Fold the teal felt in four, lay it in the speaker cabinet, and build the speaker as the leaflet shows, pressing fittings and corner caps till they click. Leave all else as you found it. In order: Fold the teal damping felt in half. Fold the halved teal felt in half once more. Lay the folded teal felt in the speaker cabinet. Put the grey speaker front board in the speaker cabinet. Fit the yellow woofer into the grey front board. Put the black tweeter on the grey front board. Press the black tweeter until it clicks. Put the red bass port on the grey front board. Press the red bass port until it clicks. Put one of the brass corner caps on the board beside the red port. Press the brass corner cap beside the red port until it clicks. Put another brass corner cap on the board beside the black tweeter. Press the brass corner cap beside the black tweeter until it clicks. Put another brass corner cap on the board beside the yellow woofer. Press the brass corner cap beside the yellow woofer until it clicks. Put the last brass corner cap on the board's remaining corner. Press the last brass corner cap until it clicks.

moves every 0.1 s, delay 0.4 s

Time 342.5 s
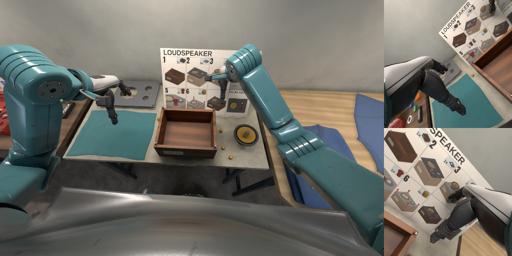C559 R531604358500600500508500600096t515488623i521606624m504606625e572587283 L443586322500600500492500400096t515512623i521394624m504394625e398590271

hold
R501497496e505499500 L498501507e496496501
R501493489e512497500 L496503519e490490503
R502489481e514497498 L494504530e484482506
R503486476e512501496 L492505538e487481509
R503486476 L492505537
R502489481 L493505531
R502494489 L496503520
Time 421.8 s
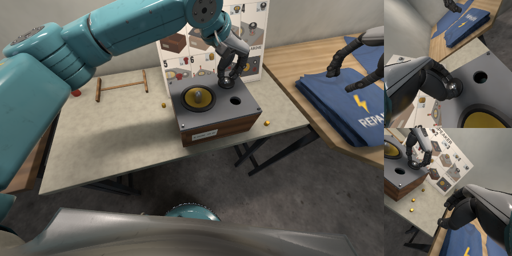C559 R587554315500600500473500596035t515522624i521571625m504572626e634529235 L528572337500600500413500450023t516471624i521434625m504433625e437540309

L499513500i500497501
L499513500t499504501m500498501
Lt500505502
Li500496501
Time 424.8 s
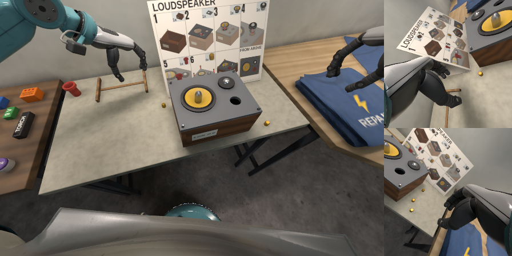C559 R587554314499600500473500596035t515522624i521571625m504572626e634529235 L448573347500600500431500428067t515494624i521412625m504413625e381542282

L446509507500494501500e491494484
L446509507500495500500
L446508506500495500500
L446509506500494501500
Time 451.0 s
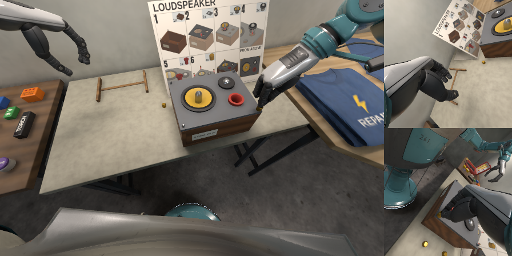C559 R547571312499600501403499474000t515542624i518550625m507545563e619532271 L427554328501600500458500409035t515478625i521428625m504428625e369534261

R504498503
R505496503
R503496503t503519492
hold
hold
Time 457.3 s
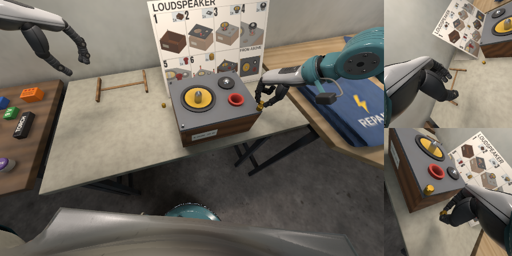C559 R556581328500600500429500570004t515532625i516558626m507544564e624531263 L427553328500600500458500409035t515478625i521428625m504428625e368534260

R472483536
R476486532
R484498521
R492508511
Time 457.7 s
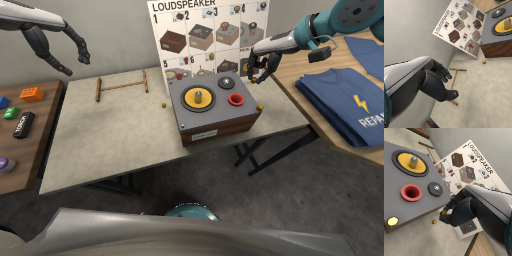C559 R547571340500600499429501570004t515532625i516558626m507544564e616527274 L427554328500600500458500409035t515478625i521428625m504428625e368534260

R497508504
R499503501
hold
hold
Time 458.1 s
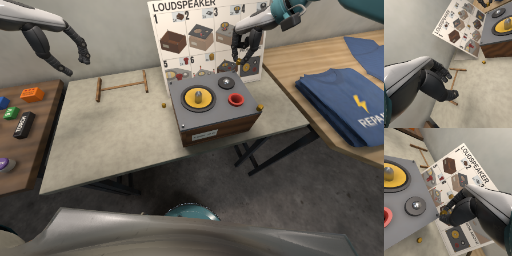C559 R536566353500600499429501570004t515532625i516558626m507544564e602525285 L427554328500600500458500409035t515478625i521428625m504428625e368534260

hold
R500506499
R500511499
R500512499
R500509499
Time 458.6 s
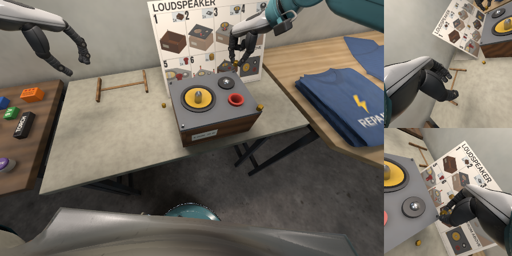C559 R536568354500600500429500570004t515532625i516558626m507544564e602525285 L427554328500600500458500409035t515478625i521428625m504428625e368534260

R500507500
R500506500
hold
R500501500
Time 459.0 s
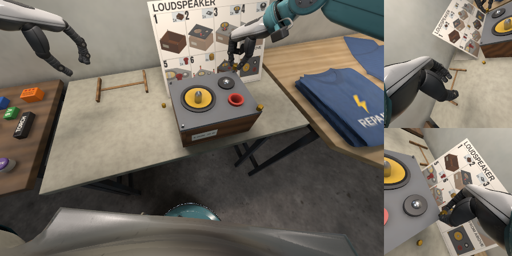C559 R536571353500600500429500571004t515532625i516558626m507544564e603527285 L427554328500600500458500409035t515478625i521428625m504428625e368534260

R500500500
hold
Rt501506499i501493498
Rt500502499i500498499
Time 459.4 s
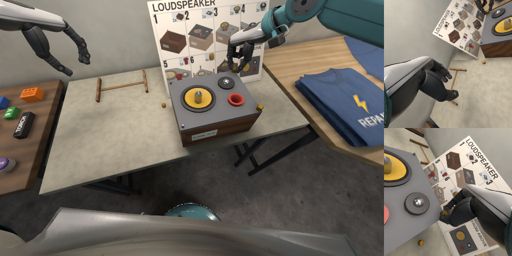C559 R536574353500600500429500571004t515532625i516558626m507544564e603528285 L427554328500600500458500409035t515478625i521428625m504428625e368534260

Rt500499500i500501500
Rt500499500i500502500
Rt500498500i500502500
Rt500498500i500502500
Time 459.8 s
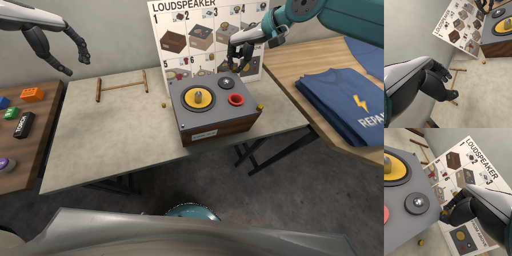C559 R536574353500600500429500570005t515532625i516558626m507544564e603528285 L427554328500600500458500409035t515478625i521428625m504428625e368534260

Rt500495500i499506500m500500502
Rt500497500
Rt500500499i499504499m500499507
hold
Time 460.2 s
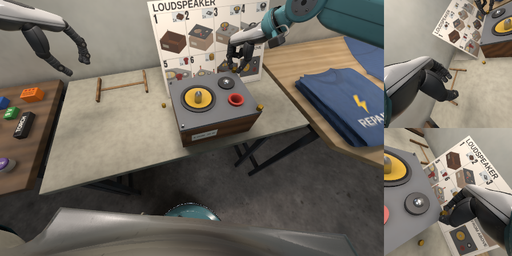C559 R536574353500600500429500570007t515530625i516560626m507544564e603528285 L427554328500600500458500409035t515478625i521428625m504428625e368534260

Rm499500504
Rm499500502
Rm500500502
R502496500m500500502
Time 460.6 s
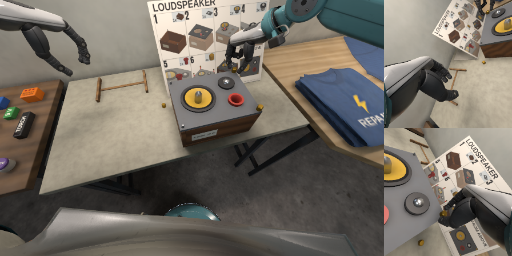C559 R536574353500600500429500570012t515527624i515565626m507543569e603528285 L427554328500600500458500409035t515478625i521428625m504428625e368534260

R503493499m500500502
R504491499m500500502
R504492499t500500501
R502495500
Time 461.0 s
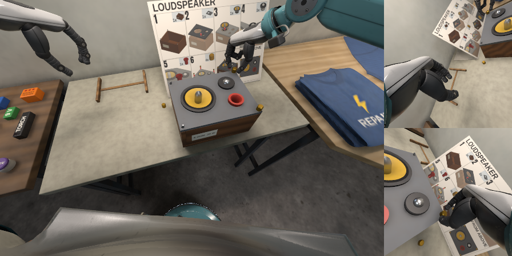C559 R536573353500600500429500570011t515528624i515566625m506543572e603528285 L427554328500600500458500409035t515478625i521428625m504428625e368534260

hold
R500499500
hold
hold
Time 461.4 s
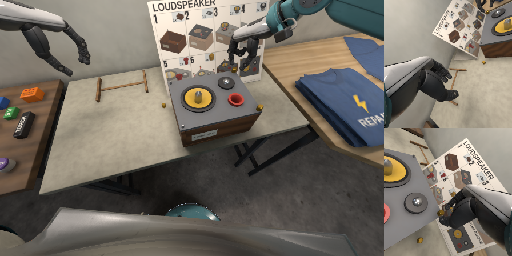C559 R538570353500600500429500570011t515528624i515566625m507543574e604527284 L427554328500600500458500409035t515478625i521428625m504428625e368534260

hold
Rt500506500i501495500
hold
Rt500506499
Rt500506499i500495500
Rt500505500i500496500
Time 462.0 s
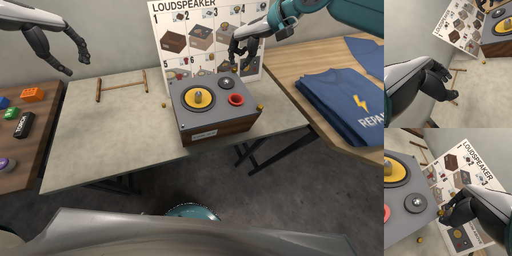C559 R538570353500600500429500570011t515528625i515566625m507543574e604527284 L427554328500600500458500409035t515478625i521428625m504428625e368534260

Ri500495500
Rt500503500i501495500
Rt500505500i501495500
R500502500t500505500i501495500
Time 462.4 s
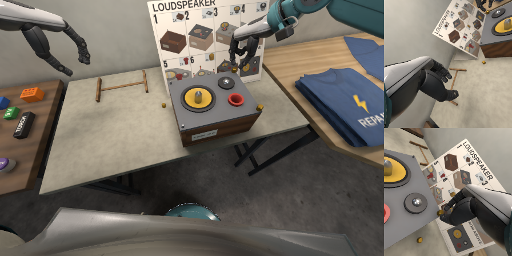C559 R538570353500600500429500570002t515535624i516561625m507543574e604527284 L427554328500600500458500409035t515478625i521428625m504428625e368534260

R500505500t500502499i500498499
R500507500t500508497i501491497m500500499
R500508499t501509497i502490497m500500497
R501510499t500504499i501495499
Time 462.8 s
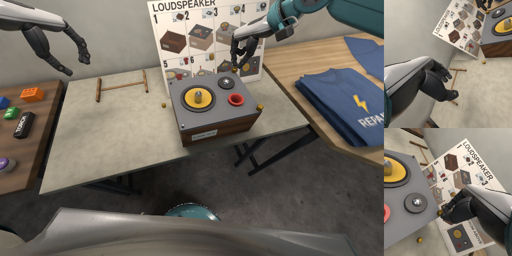C559 R538570353500600500429500570000t515540624i516555626m507543574e604527284 L427554328500600500458500409035t515478625i521428625m504428625e368534260

R502512499m500500497
R501513499t501510497i501489496m500500497
R502514499t502518493i503482492m500500497
R502514499t503520491i504481491m500500497
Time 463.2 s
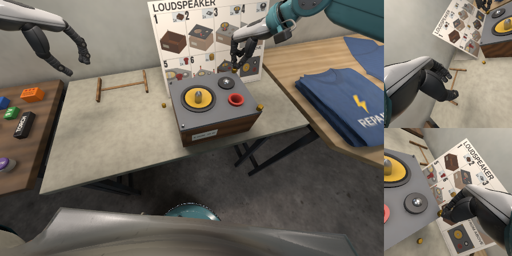C559 R537571353500600500429499571000t515542624i517553626m507543573e604528285 L427554328500600500458500409035t515478625i521428625m504428625e368534260

Rt503520491m500500497
Rm500500497
Rt503520492m500500497
Rm500500497
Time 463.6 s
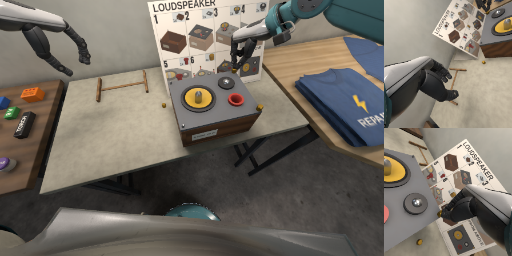C559 R537571354499600501429498571000t515541625i517551625m507543569e604528285 L427554328500600500458500409035t515478625i521428625m504428625e369534261

R501500500499500499500t503516493i503485493m500500499
R502500499498500498500t502502498i501499498m500500504
R503496498t501486500i499514500m500500506
R504490497499503499500t501480501i499520501
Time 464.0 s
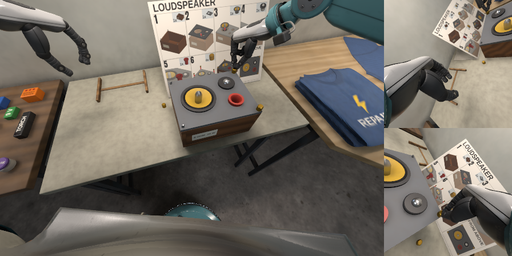C559 R537571354499600501429498571000t514542624i517550625m507543565e604528285 L427554328500600500458500409035t515478625i521428625m504428625e368534260

R507488496500508500500t500482501i498518501
R511495495500513500500m500500502
R515501493500517500500m500500502
R516503493500518500500m500500502
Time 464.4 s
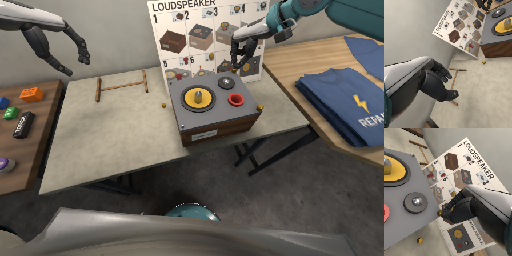C559 R538571353500600500429500571000t515540623i517553624m507543568e604528284 L427554328500600500458500409035t515478625i521428625m504428625e368534260

R515505493500519500500m500500502e511494489
R514506493500519500500m500500502
R513509494500517500500
R512516494500513500500
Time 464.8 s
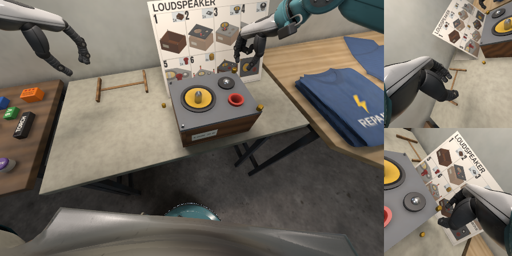C559 R543568350500600500446500584020t515522624i515571625m507543571e609525280 L427554328500600500458500409035t515478625i521428625m504428625e368534260

R509525496500508500500
R505534498
R502539499
R501541499e499515502
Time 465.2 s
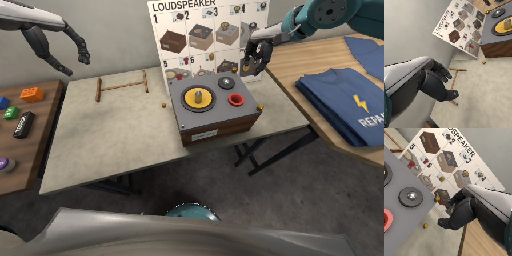C559 R549571348500600500469500595020t515522624i515571625m507543573e613524276 L427554328500600500458500409035t515478625i521428625m504428625e368534260

R500537500
R499530500
R500521500
R501510500
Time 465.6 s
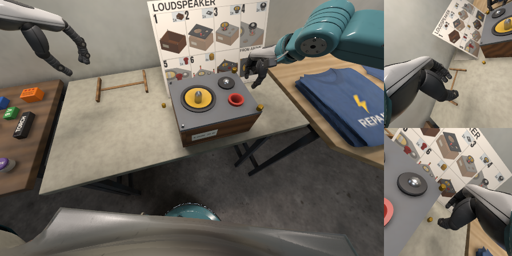C559 R551584347500600500474500596020t515522624i515571625m507543573e614530276 L427554328500600500458500409035t515478625i521428625m504428625e368534260

R500502500
hold
hold
hold
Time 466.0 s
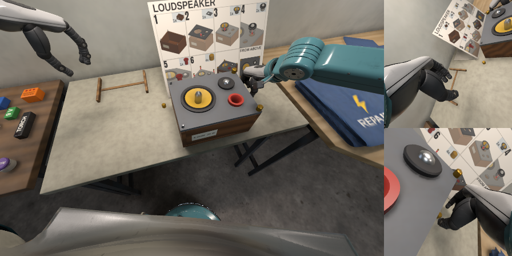C559 R551598347500600500473500596020t515522624i515571625m507543573e613536277 L427554328500600500458500409035t515478625i521428625m504428625e368534260

R500505500t500505500i500495500
R500510500
R500512500500501499500t500505500i500495500
R500510500t500504500i500495500
R499507500t500504500i500495500m499500501
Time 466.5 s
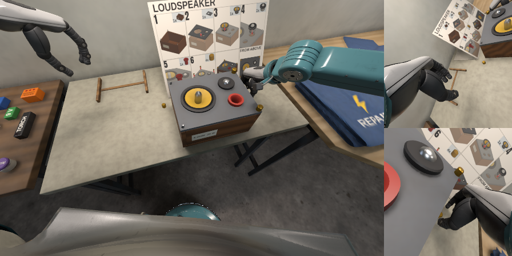C559 R551599347500600500473500596019t515523624i515571625m507543573e613536277 L427554328500600500458500409035t515478625i521428625m504428625e368534260

Rt500504500i500495500
R500500500t500504500i501494500
Rt500504500i501494500
Rt500504500i501494500
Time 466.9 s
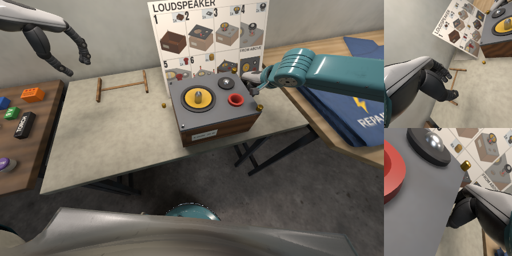C559 R551603347501600500474500597010t515528624i515564626m507543574e612538278 L427554328500600500458500409035t515478625i521428625m504428625e368534260

Rt500502499i500497499
Rt501506498i501494498m500500498
Rt501507497i501493497m501500497
Rt501509498i501493498
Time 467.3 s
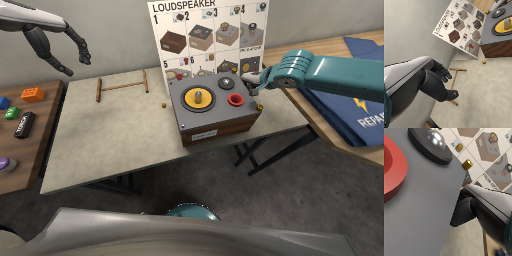C559 R551603347501600500474500597005t515532625i516559626m506543574e612538278 L427554328500600500458500409035t515478625i521428625m504428625e368534260

Rm500500497
Ri501493498m500500497
Rm500500497
R500498500
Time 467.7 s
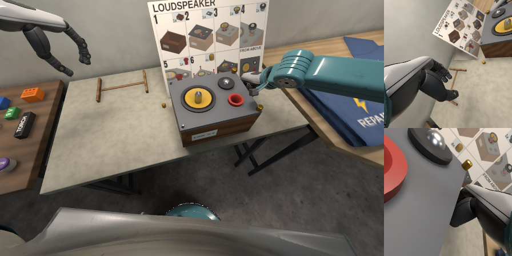C559 R551603347501600500474500597004t515532624i516558625m506543572e612538278 L427554328500600500458500409035t515478625i521428625m504428625e368534260

R500489500m500500497
R500476500
R500463500e502480498
R499453500t501507498m500500497e501474498
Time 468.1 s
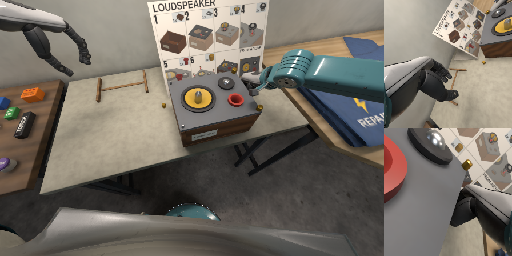C559 R551603347501600500474500597003t515533624i516559626m506543569e612538278 L427554328500600500458500409035t515478625i521428625m504428625e368534260

R497449499
R495450496499499500500
R489459491499495500500m500501499
R484469486500490500500
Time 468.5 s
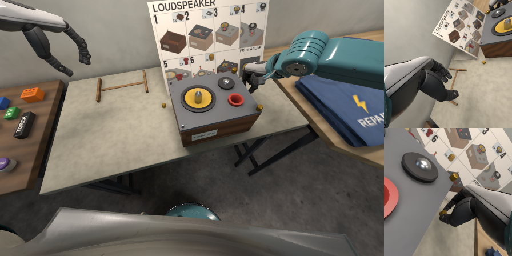C559 R551591347501600500474500597003t515533624i516559626m507543567e613534277 L427554328500600500458500409035t515478625i521428625m504428625e368534260

R480480483500486500500
R479488481500483500500
R476494479499482500500e498495501
R473497478499482500500
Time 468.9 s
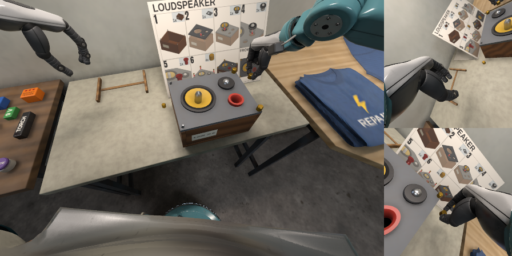C559 R547572344501600500469500595004t515533624i516559626m507544564e613524276 L427554328500600500458500409035t515478625i521428625m504428625e368534260

R472498477500482500500
R472498476500481501500
R473499476499481501500
R472499476499482500500
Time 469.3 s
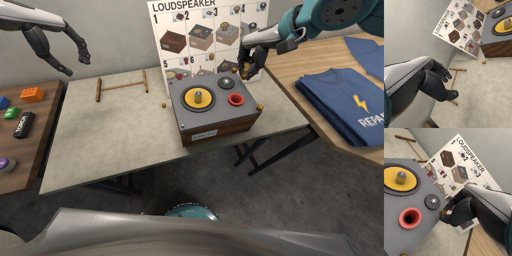C559 R538567335501600500447501585004t515533624i516559626m507544564e612521276 L427554328500600500458500409035t515478625i521428625m504428625e368534260

R472499476500482500500
R472498476500482501500
R472498476499482501500e487498510
R472498476499482500500e484496511
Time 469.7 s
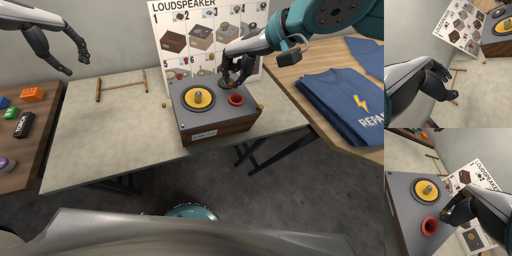C559 R524566324501600500424501565004t515533624i516559626m507544564e609521279 L427554328500600500458500409035t515478625i521428625m504428625e368534260

R473498477500482500500
R473498477500481500500
R472499476500482500500
R472499476499482500500
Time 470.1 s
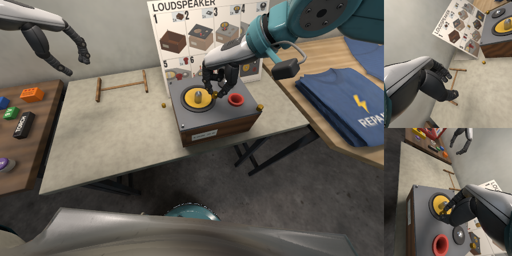C559 R512565314501600500409501542004t515533624i516559626m507544564e603521284 L427554328500600500458500409035t515478625i521428625m504428625e368534260

R474499477499483501500
R478500481500485501500
R485506488500490500500
R492512493500495500500
